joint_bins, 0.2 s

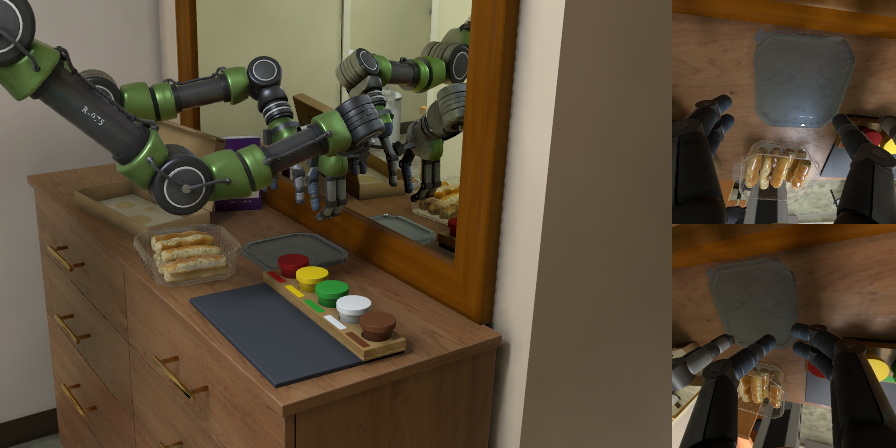R joints 13 39 69 56 -107 101, 682 -239 1030, 2 23 -97, -10 -97 -23, 17, tips 0 -18 146, 12 16 147, -12 17 146. L joints -21 52 49 41 -87 108, 695 -98 1030, 0 -5 -100, -10 -99 5, 111, tips 0 64 146, 12 -64 147, -12 -64 147. Torso joints 687. Base. Camera -336 -1530 1588, 60 73 -34, 78 -63 2

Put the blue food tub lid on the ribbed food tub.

128 128 128 128 128 128 36 128 128 128 128 128 128 128 128 128 128 128 128 128 128 128 226 128 128 128 128 128 128 128 128 128 114 128 128 128
